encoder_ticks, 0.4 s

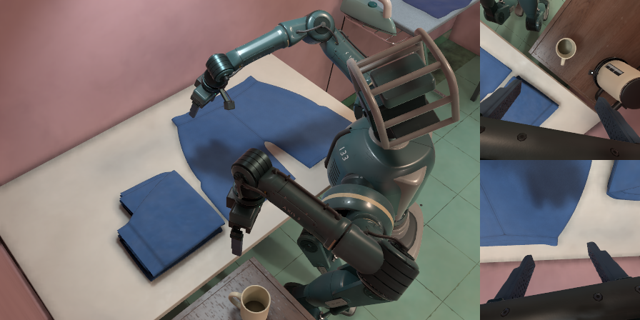R joints 128 7 -126 73 -66 71 -110, 580 -65 1069, 34 -14 -93, 27 96 -4, 79. L joints 23 135 3 111 140 -99 17, 269 376 1199, 0 0 -100, 0 100 0, 110. Torso joints 358. Base. Camera 104 920 2107, 21 -61 -77, -93 -36 3
3502,2123,609,2881,1301,2858,797,79,2305,3581,2083,3305,3641,918,2240,110,358,0,0,2048

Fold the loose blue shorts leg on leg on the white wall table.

3392,2151,602,2851,1121,2795,890,71,2305,3581,2084,3304,3641,917,2240,110,358,0,0,2048
